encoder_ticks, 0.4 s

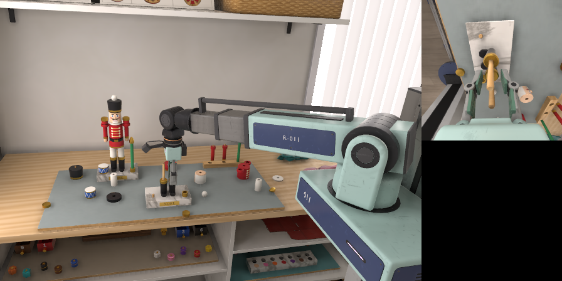R joints 51 81 86 81 0 -81 129, 442 -479 102, 0 0 -100, 0 -100 0, 37. Torso joints 698. Base. Camera 585 594 705, -23 -89 -38, -97 23 6
2624,2969,86,81,2047,1125,3521,37,698,0,0,2048

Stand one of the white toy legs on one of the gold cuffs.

2624,3005,84,79,2047,1089,3521,37,698,0,0,2048
